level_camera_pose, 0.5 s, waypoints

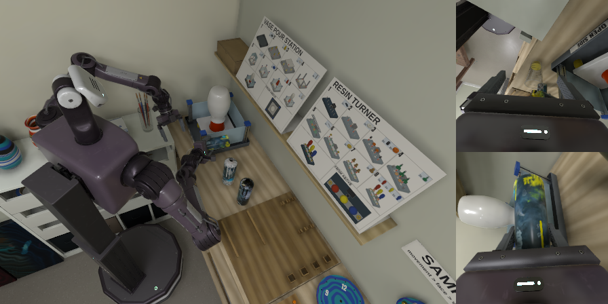R -1 1016 865, 41 35 84, 20 86 -46, 65. L -189 1012 916, 32 86 -39, 68 8 73, 110. Base. Camera 1174, 7 78 63, 100 -9 0
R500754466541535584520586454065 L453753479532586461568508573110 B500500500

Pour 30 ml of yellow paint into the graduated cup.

R500756466538539583515586452055
